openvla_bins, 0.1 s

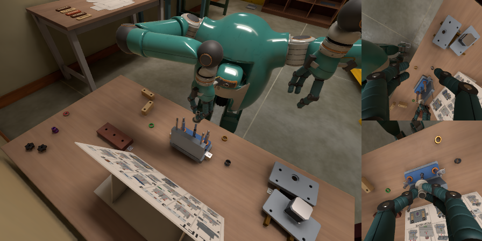R 65 -28 661, -7 65 76, 63 61 -47, 8, tips 0 -15 145, 12 9 146, -12 12 146. L 370 -77 557, -6 65 76, -14 75 -65, 50, tips 0 34 146, 12 -33 147, -12 -33 146. Base. Camera 682, 6 -65 -75

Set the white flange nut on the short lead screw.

127 133 134 128 128 128 0 128 128 128 128 128 128 128 128 128 128 128 128 128 128 128 100 128 128 128 128 128 128 128 128 128 128 128 128
